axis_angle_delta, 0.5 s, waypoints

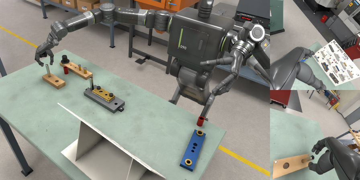R 534 -662 124, 0 0 -100, 77 -64 0, 33, tips 16 22 124, 24 70 125, 6 71 125, -10 41 66, -22 39 59. L 405 214 370, 57 -68 -47, -55 -73 40, 96, tips 15 12 123, 21 -106 124, 4 -106 125, -13 -107 122, -28 -104 102. Base. Camera 1087 369 816, -63 -45 -63, -61 79 5

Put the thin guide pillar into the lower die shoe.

right position: 0.0 0.0 -1.9; rotation: -0.08 -0.94 -0.32 0.1; gripper: 3.3; thumb: 0.0 0.0 0.0; middle: 0.0 0.0 0.0; ring: 0.0 0.0 0.0; little: 0.0 0.0 -0.1
left position: 0.0 0.0 0.0
base: 0.0 0.0 0.0
